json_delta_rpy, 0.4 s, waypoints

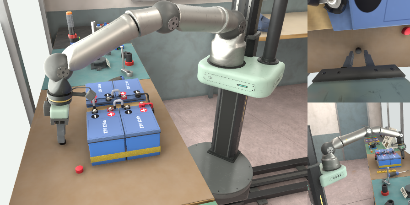R 754 -234 813, 10 -9 -99, 66 75 0, 32. Camera 1133 392 1312, -70 -51 -50, -58 81 -1

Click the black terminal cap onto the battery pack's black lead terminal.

{"arm": {"position": {"x": -0.3, "y": -1.1, "z": -18.5}}}
